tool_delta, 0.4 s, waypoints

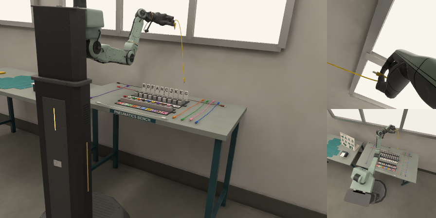R 89 -4 1998, 95 17 -28, 30 -8 95, 0, tips 23 43 128, 25 67 131, 8 54 76, -14 52 67. Base. Camera 1400, 2 31 95, 100 -7 0

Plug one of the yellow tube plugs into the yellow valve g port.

R498500502500501500500t503518491i504483489m500500500r500500500 B500500500
